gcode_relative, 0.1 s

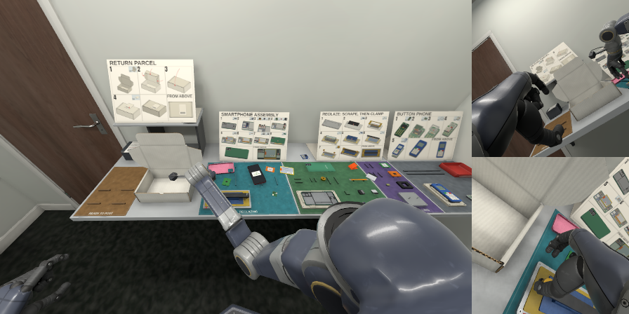R 603 -156 61, 0 0 -100, 87 -49 0, 56, tips 18 8 124, 24 79 126, 7 79 125, -10 40 66, -22 39 59. L 430 281 173, 65 -51 -57, -45 35 -82, 42, tips 15 -8 118, 15 -86 119, 7 -44 74, -10 -40 66, -21 -39 60. Base. Head -30 40. Camera 106 -40 664, 66 -38 -64, -50 -87 0

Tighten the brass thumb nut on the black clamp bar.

T1 G91 G1 X0.5 Y-4.5 Z-0.5 A0.0 B0.0 C0.0 S44.7
T1 M100 (thumb) -0.4 1.7 0.1
T2 G91 G1 X0.3 Y0.1 Z-0.2 A0.0 B0.0 C0.0 S42.3
